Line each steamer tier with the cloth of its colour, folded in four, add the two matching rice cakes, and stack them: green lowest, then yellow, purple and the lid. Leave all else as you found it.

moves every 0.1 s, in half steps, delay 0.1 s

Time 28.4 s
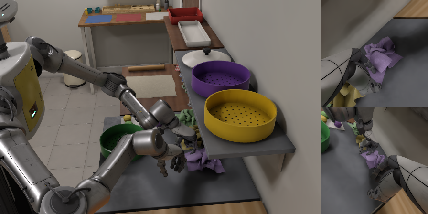C532 R507705463500600500570500572030t515528634i525574635m506574635r489574631e442650370 L526726513500600500400500509017t515473634i517426635m507452580r490456572e440677582

Lt503471490i504527490r500500497
Lt502478492i503520492m500500497r500500497
Lt500486495m500500497r500500497
Lt500487495i502512495m500500497r500500497
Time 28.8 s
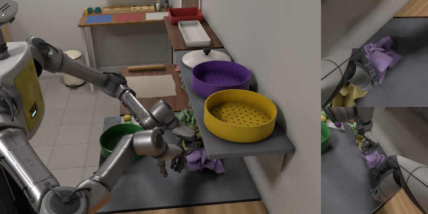C532 R507705463500600500570500572030t515528634i525574635m506574635r489574631e442650370 L526727513500600500400500509000t518455630i519443631m507453576r490456568e440678582

Lt498511504i498489505m500500505r500500504
Lt498509503i498491504
Lt499497500i500502500m500500503r500500502
Lt499504502i499496502m500500502r500500502
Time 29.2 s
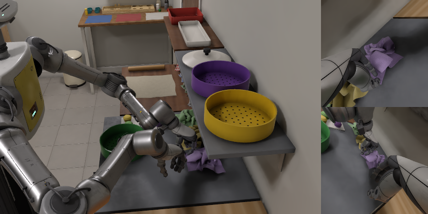C532 R507705463500600500570500572030t515528634i525574635m506574635r489574631e442650370 L526727513500600500400500509000t517461633i517437634m507453579r490456570e440678582

Lt500496499i501505499m500500499r499500500
Lt500489495i502513495m500500497r500499497
Lt501487495r500500497
Lt501483493i503517493m500500497r500500497
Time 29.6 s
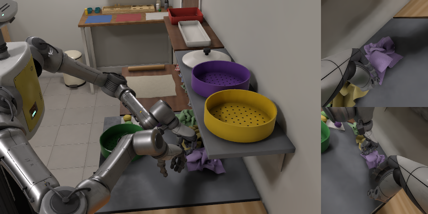C532 R507705463500600500570500572030t515528634i525574635m506574635r489574631e442650370 L526727513500600500400500509000t518456631i518444633m507453577r489456569e440678582

Lt501482493i503518492m500500497r500500497
Lt501481492m500500497
Lt501480492i503519491m500500497r500500497
Lt502480491i502520490m500500497r500499497
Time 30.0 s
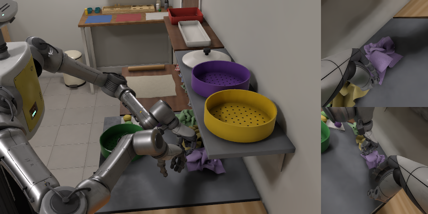C532 R507705463500600500570500572030t515528634i525574635m506574635r489574631e442650370 L526727513500600500400500509000t518455632i521445633m507453574r489456565e440678582

Lt502480491m500500497
Lt499505502i498494502m500500508r500501508
Lt499502502i499498502
Lt500501502r500501507
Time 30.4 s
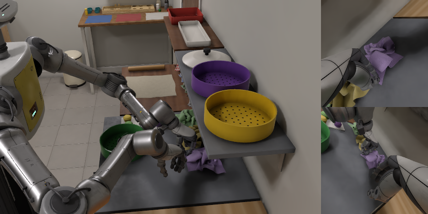C532 R507705463500600500570500572030t515528634i525574635m506574635r489574631e442650370 L526727513500600500400500509000t517457633i518444634m507453575r489456567e440678582

Lt500498501i500501501
Lt500497500i500502500
L497498503t501496500i501503500
L497494503t501495500i501504500
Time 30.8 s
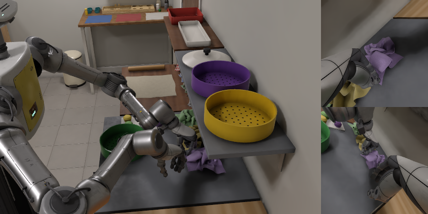C532 R507705463500600500570500572030t515528634i525574635m506574635r489574631e442650370 L526726513500600500400500509000t517457635i518444635m507453580r489457571e440677582

L494488503t501495500
L494484503t501493499i500505498
L494484503t502486495i502512495m500500499r500500499
L496484501t503474490i504523490m500500496r500500497
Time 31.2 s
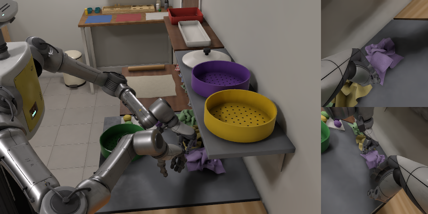C532 R507705463500600500570500572030t515528634i525574635m506574635r489574631e442650370 L525724513500600500400500509000t517457636i518445635m507453580r489457571e440677583

Lt501495499i500499501
L497496503t501497499r500499497
Lm500501501r500499500
L499498501t501489496i501511497m500501500r500500499
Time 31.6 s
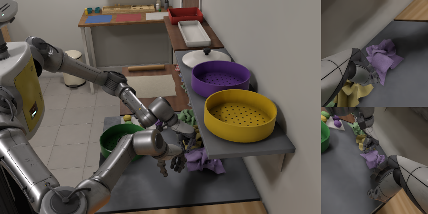C532 R507705463500600500570500572030t515528634i525574635m506574635r489574631e442650370 L525723513500600500400500509000t517456636i518443636m507453576r489456568e440676583

Lt502485495i502515495m500500497r500500497
Lt501490497i501510497m500500497
Lt501495499i501504499m500500497r500500497
Lt500498499i500501500m500500498r500499499
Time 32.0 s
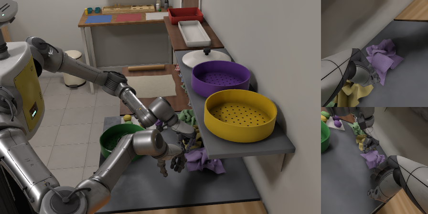C532 R507705463500600500570500572030t515528634i525574635m506574635r489574631e442650370 L525723513500600500400500509000t517456635i518445636m507453574r489456565e440676583

Lm500500501r500500502
Lm500500504r500500504
Lt501496498i501502499r500501504
Lt501495498i501503499
